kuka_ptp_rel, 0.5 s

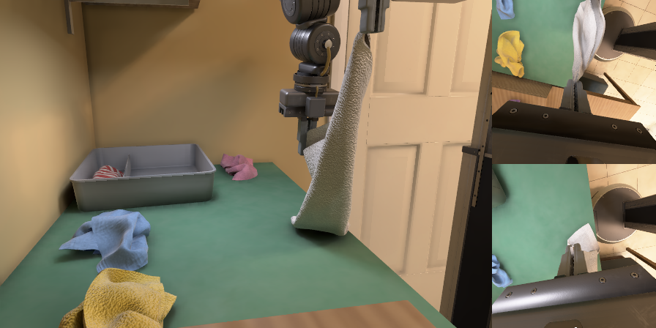R joints 77 -8 -122 92 -68 -13 101, 377 -24 157, 0 -13 -99, -100 -2 0, 3. L joints 109 29 -118 137 -65 -2 -72, 373 210 370, 0 0 -100, -100 -6 0, 3. Torso joints 943. Base. Camera 617 674 301, -16 -96 -24, -99 16 0

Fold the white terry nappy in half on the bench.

R: PTP_REL {A1 -4.95, A2 13.69, A3 -0.36, A4 4.21, A5 21.87, A6 -7.38, A7 -16.76}
R: GRIP(0.0)
L: PTP_REL {A1 -0.52, A2 -6.54, A3 2.17, A4 -2.62, A5 0.47, A6 1.37, A7 22.70}
L: GRIP(0.0)
SET_torso({t1 -0.9})
